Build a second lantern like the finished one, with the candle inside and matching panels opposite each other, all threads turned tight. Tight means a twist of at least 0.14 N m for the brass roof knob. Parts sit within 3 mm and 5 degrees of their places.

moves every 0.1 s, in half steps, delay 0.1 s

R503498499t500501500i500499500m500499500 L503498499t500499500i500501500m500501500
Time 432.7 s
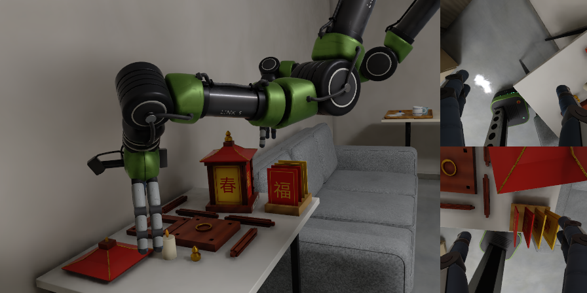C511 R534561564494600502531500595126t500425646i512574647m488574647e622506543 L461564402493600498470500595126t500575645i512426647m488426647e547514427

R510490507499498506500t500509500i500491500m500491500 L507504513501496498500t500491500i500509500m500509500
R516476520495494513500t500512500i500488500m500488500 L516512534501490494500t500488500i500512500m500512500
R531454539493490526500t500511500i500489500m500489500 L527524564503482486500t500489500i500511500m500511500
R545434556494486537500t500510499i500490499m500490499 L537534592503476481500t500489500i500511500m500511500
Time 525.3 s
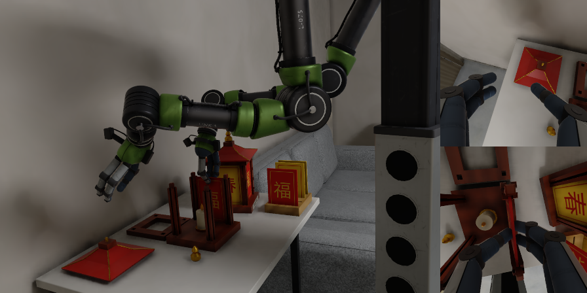C511 R484585538499599516549486586000t500491645i512507646m488507646e578515531 L430565464443582509528510596051t500535646i512466646m488466647e542525456

R504500500
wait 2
Rt500507497i500494498m500494498
Rt500499500i500499500m500499500
Rt500499500i500501500m500501500
Rt500498500i500503500m500503500
Rt500497500i500504500m500504500
Rt500494500i500507500m500507500
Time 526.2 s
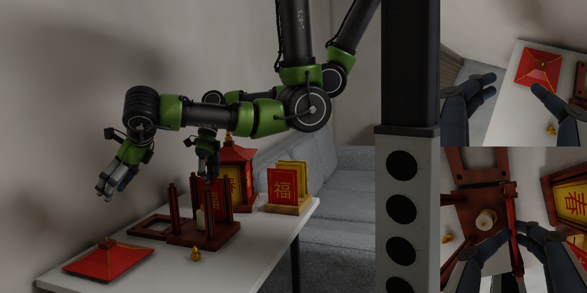C511 R484585538499599516549486586003t500489645i512509647m488509647e578515531 L430565464443582509528510596051t500535646i512466646m488466647e542525456

hold
hold
hold
hold
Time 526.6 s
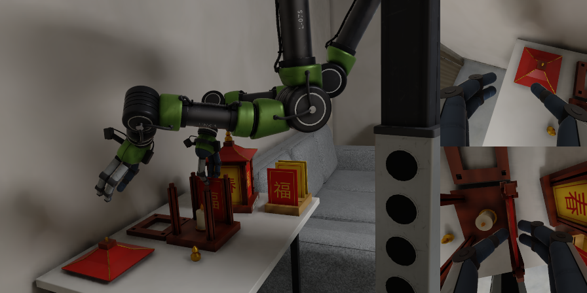C511 R484585538499599516549486586015t500483645i512516647m488516647e578515531 L430565464443582509528510596051t500535646i512466646m488466647e542525456

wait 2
R503474499t500501500i500499500m500499500
R504452497
R512438499499500506500
R524440506499498511500
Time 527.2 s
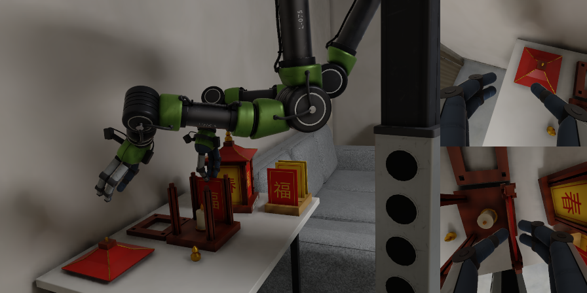C511 R484579538498599516549487586014t500484645i512515647m488515647e579516531 L430565464443582509528510596051t500535646i512466646m488466647e542525456

R550456518498496521500
R573472530497492530500
R597486536501492541500
R609492542505494546500
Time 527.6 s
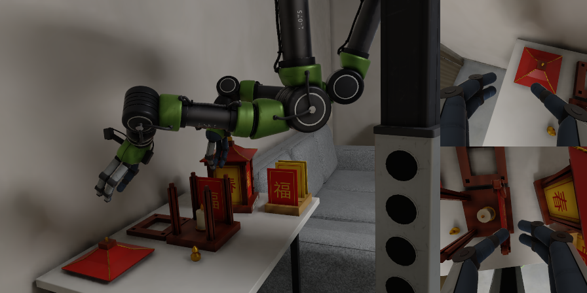C511 R494573542482597515547496588013t500484645i512515647m488515647e597522530 L430565464443582509528509596051t500535646i512466646m488466647e542525456

R620496544509498546500
R624498544515502544500
R629498544520506543500
R633500544527510539500
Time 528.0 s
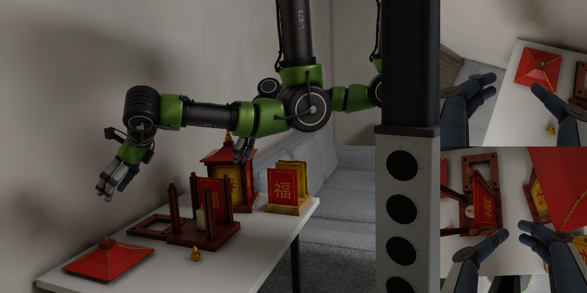C511 R513573549457588521547502588013t500484645i512515647m488515647e627525522 L431565464443582509528509596051t500535646i512466646m488466647e542525456

R639500545531514535500
R639504545534518530500
R629510539533520522500
R607518533530518516500
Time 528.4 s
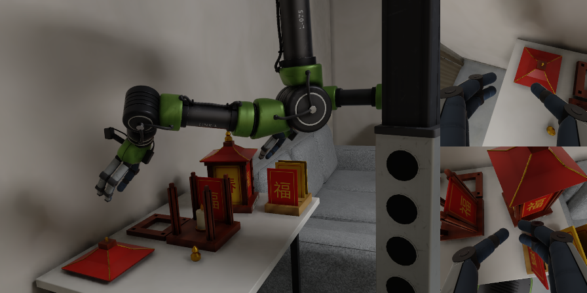C511 R536573558445573540555496583013t500484645i512515647m488515647e651519507 L431565464443582509528510596051t500535646i512466646m488466647e542525456

R570530522522512510500
R537538511
R513530505
R504518502502502501500
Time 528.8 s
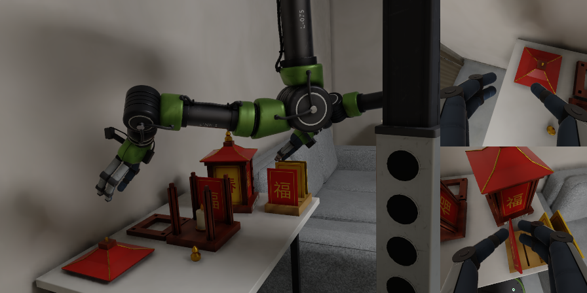C511 R545578561444566550560491580013t500484645i512515647m488515647e656515501 L431565463443582509528509596051t500535646i512466646m488466647e542525456

R502506501
hold
hold
hold
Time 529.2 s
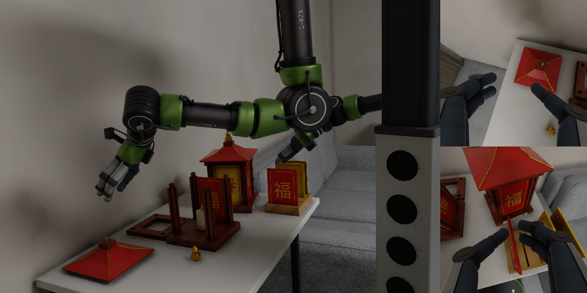C511 R545579561444566550560491579013t500484645i512515647m488515647e656515501 L431565464443582509528510596051t500535646i512466646m488466647e542525456

hold
R498500499
hold
hold
hold
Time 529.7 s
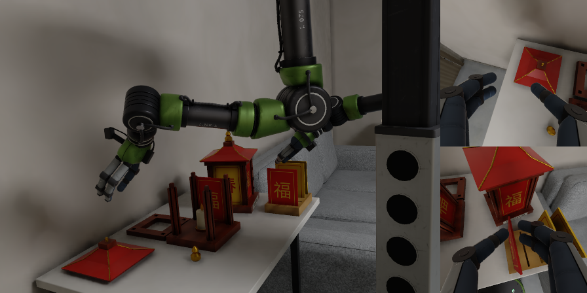C511 R545579561444566550560491579013t500484645i512515647m488515647e656515502 L431565464443582509528510596051t500535646i512466646m488466647e542525456

hold
R502514501
R502530501499498497500
R502548501
R502556501
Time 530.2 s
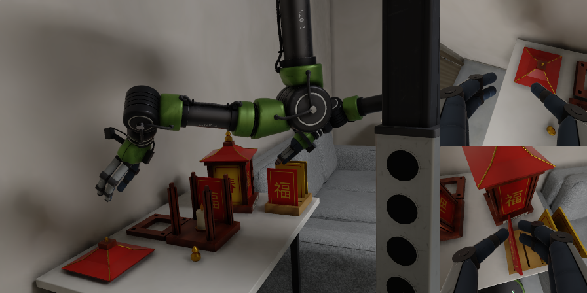C511 R545582561444566550560490580013t500484645i512515647m488515647e655516502 L431565463443582509528510596051t500535646i512466646m488466647e542525456

R502552501
R502540501
R503524499
hold
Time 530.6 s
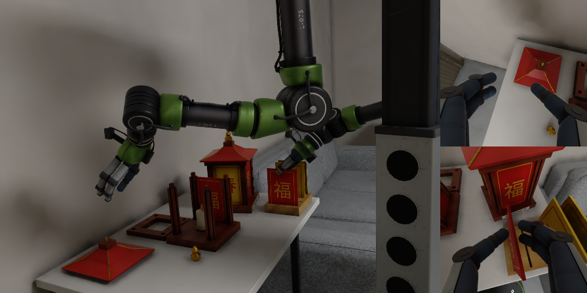C511 R545590561444567550559490580013t500484645i512515647m488515647e652517503 L431565464443582509528510596051t500535646i512466646m488466647e542525456

hold
R500500500
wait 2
Rt500505500i500495500m500495500
hold
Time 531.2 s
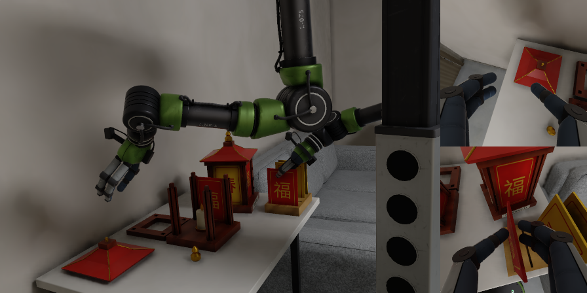C511 R545591561444567550559490580013t500484645i512515647m488515647e652517504 L431565464443582509528510596051t500535646i512466646m488466647e542525456

Rt500505500i500495500m500495500
Rt500505500i500495500m500495500
Rt500505500i500495500m500495500
Rt500501500i500495500m500495500
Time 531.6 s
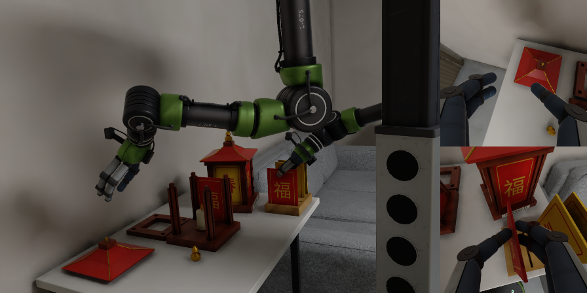C511 R545591561444567550559490580002t500490646i512509647m488509647e652517504 L431565464443582509528510596051t500535646i512466646m488466647e542525456

Rt500505497i500496498m500496498
Rt500511495i500492496m500492496
Rt500516492i500490494m500490494
hold
Ri500489495m500489495
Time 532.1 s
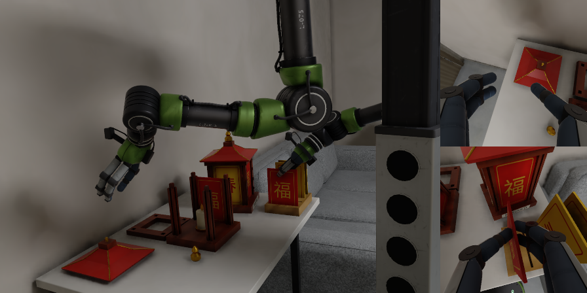C511 R545591561444567550559490580000t500492645i512508646m488508646e652517504 L431565464443582509528510596051t500535646i512466646m488466647e542525456

Ri500488495
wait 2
R503476499
R501452498
R490430490501494498500
R474420477504486497500
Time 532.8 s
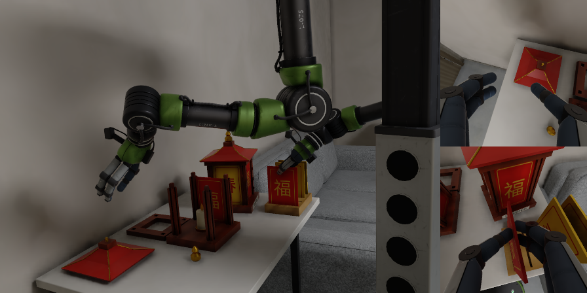C511 R545586561444567549559490580000t500492645i512508646m488508646e654517503 L431565464443582509528510596051t500535646i512466646m488466647e542525456

R449412459507474495500
R427410445510468494500
R407410437515464492500
R396414435519466494500
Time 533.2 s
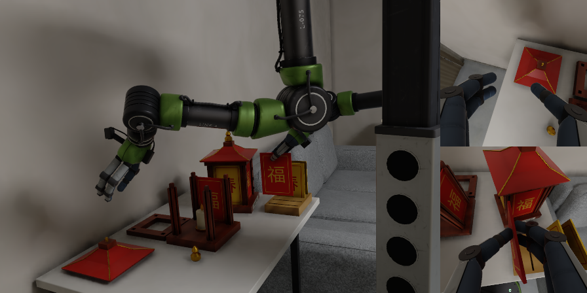C511 R536572554440567544547485587000t500492645i512508646m488508646e654518511 L431565463443582509528510596051t500535646i512466646m488466647e542525456

R389418436521472495500
R388420438522478496500
R386420437523486499500
R386420437521492502500
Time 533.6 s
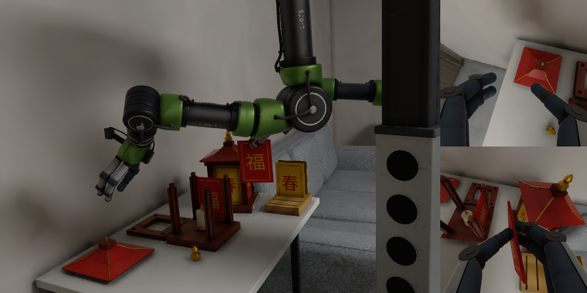C511 R516558543435563542532472591000t500492645i512508646m488508646e641523522 L431565464443582508528510596051t500535646i512466646m488466647e542525456

R386422434516500504500
R386424430511506506500
R386430425499516506500
R387438419489524508500
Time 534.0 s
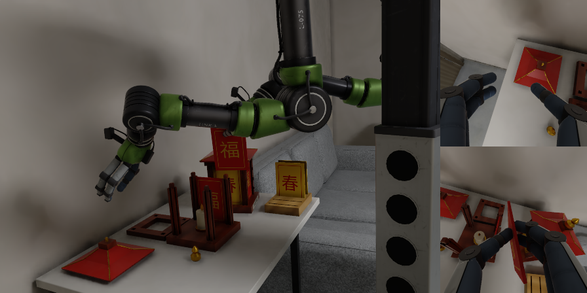C511 R496545532434557548533464587000t500492645i512508646m488508646e620526525 L431565464443582508528510596051t500535646i512466646m488466647e542525456

R389450415476532507500
R392464413468534510500
R409488424464532508500
R431512438469526506500
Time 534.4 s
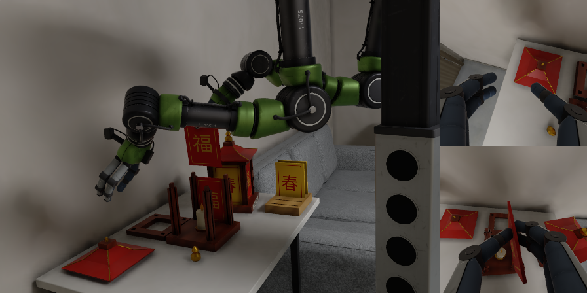C511 R477537518441561552550478584000t500492645i512508646m488508646e598523520 L430565464443582508528510596051t500535646i512466646m488466647e542525456

R461532463479516505500
R484540483
R500530496
hold
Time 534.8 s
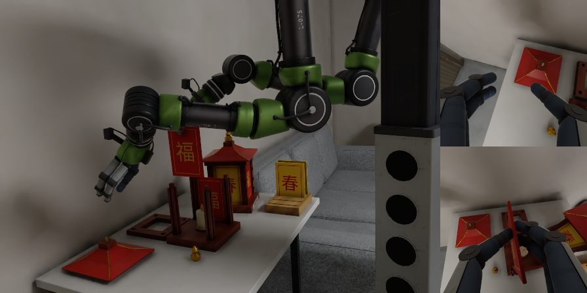C511 R469542512444566550559488580000t500492645i512508646m488508646e593521518 L430565463443582509528510596051t500535646i512466646m488466647e542525456

R504504500
hold
hold
hold
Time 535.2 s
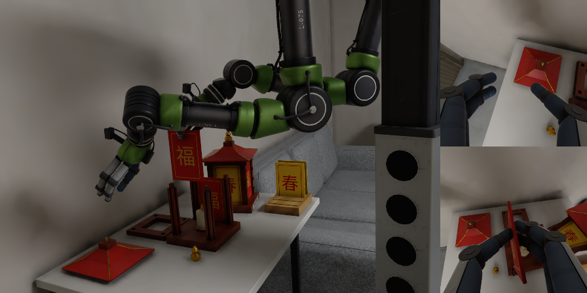C511 R469544512444566550558489580000t500492645i512508646m488508646e594521518 L430565464443582509528510596051t500535646i512466646m488466647e542525456

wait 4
R504498500
hold
hold
R504500500498498499500
R503504499
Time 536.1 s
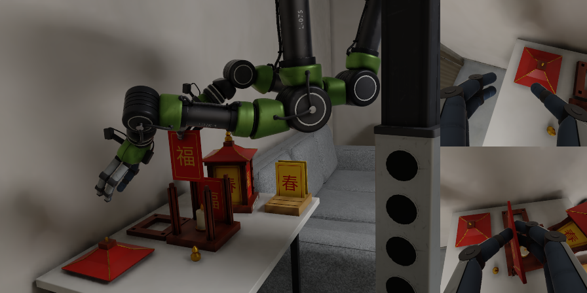C511 R470544512444566550558489581000t500492645i512508646m488508646e594521518 L430565464443582509528509596051t500535646i512466646m488466647e542525456

R503506499498496499500
R502510496
R503510499
R503512499
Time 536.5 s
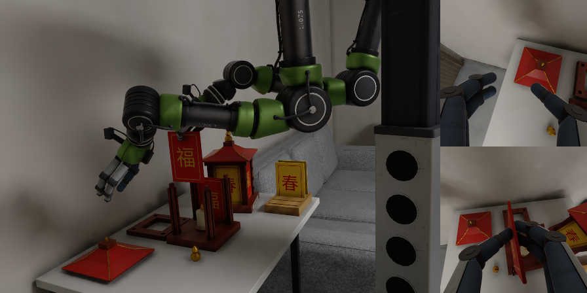C511 R469545511443567548557489582000t500492645i512508646m488508646e594521518 L430565464443582509528510596051t500535646i512466646m488466647e542525456

R503514499
R504514500
R504514500
R504514500
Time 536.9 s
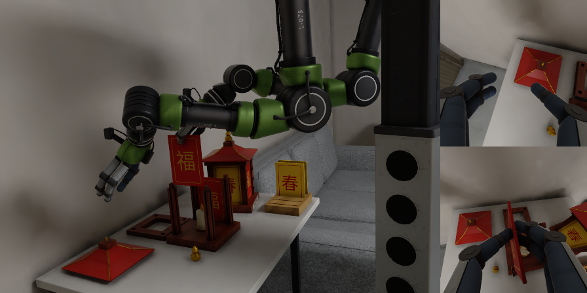C511 R469548511443567548557489582000t500492645i512508646m488508646e594522519 L430565464443582509528510596051t500535646i512466646m488466647e542525456

R503514499
R503514499
hold
hold
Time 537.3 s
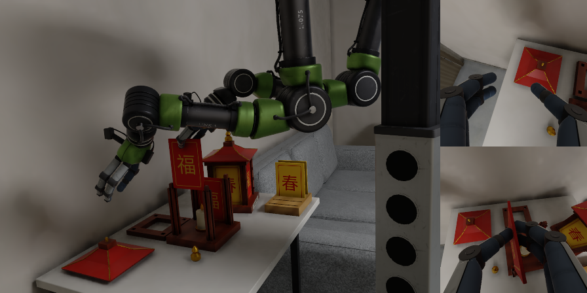C511 R469550511443567548557489582000t500492645i512508646m488508646e595522519 L430565464443582509528510596051t500535646i512466646m488466647e542525456

hold
hold
R503512499
R503528499
R503550499
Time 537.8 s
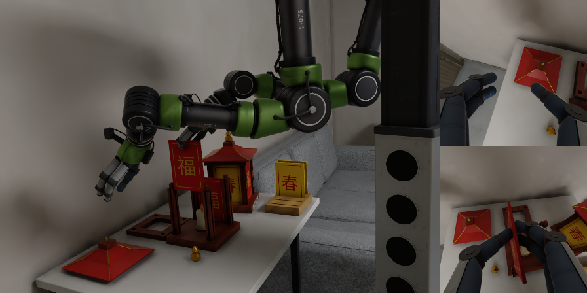C511 R469552511443567548557489582000t500492645i512508646m488508646e595522519 L430565464443582509528510596051t500535646i512466646m488466647e542525456

R503564499500498500500
R503576499
R504582500
R504586500500500500500
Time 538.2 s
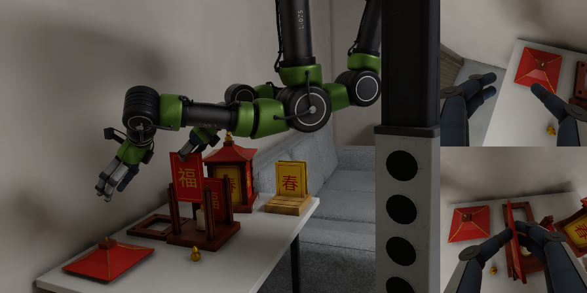C511 R469563511443567548556489582000t500492645i512508646m488508646e595522519 L430565464443582509528510596051t500535646i512466646m488466647e542525456

R504584500
R503578499t500513494m500488494
R503568499
R503554499
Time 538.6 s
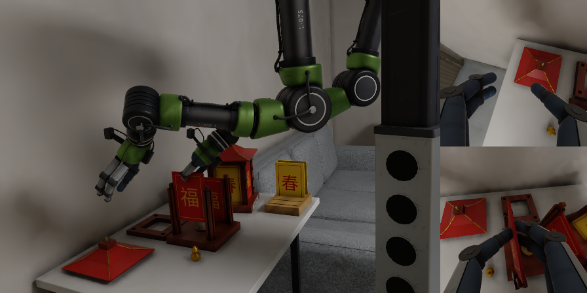C511 R469578511443567548556489582000t500492645i512508646m488508646e593521518 L430565464443582509528510596051t500535646i512466646m488466647e542525456

R503540499
R503526499
R503518499
R504512500
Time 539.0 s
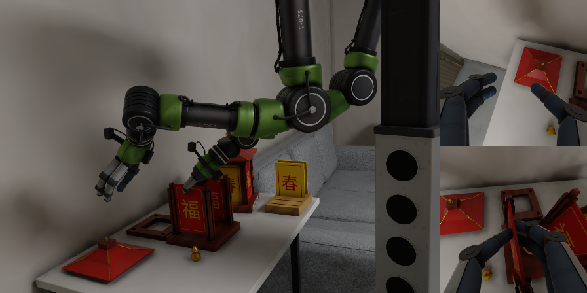C511 R469585511443567548556489582000t500492645i512508646m488508646e592521518 L430565464443582509528510596051t500535646i512466646m488466647e542525456

R504510500
R504508500
R503508499
hold
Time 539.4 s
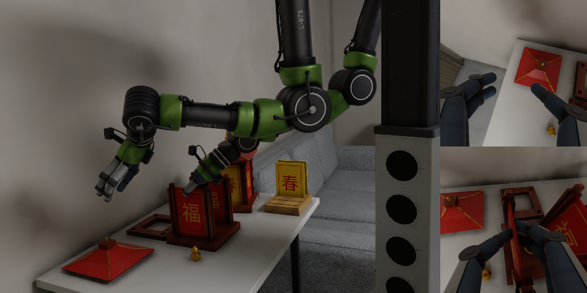C511 R469587511443567548556489582000t500492645i512508646m488508646e591521518 L430565464443582509528510596051t500535646i512466646m488466647e542525456

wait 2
R502500501t500510496i500491496m500491497
Rt500503499i500497499m500497499
Rt500499500i500501500m500501500
Rt500498500i500502500m500502500
Rt500497500i500503500m500503500
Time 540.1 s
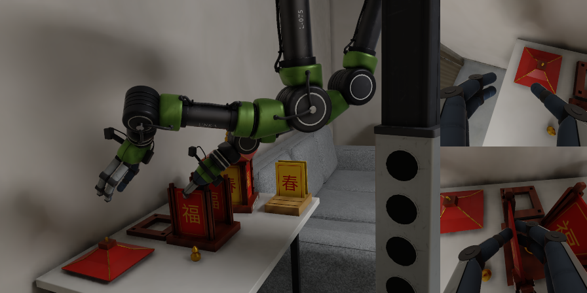C511 R469587511443567548556489582001t500490645i512509647m488509647e591520518 L430565463443582509528510596051t500535646i512466646m488466647e542525456

Rt500496500i500504500m500504500
Rt500494500i500506500m500505500
Rm500505500
hold
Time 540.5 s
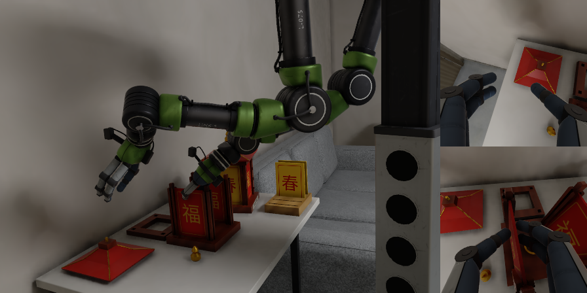C511 R469587511443567548556489582011t500485645i512514647m488513646e591520518 L430565464443582509528510596051t500535646i512466646m488466647e542525456

hold
hold
hold
hold
R506480497t500502499i500498499m500498499
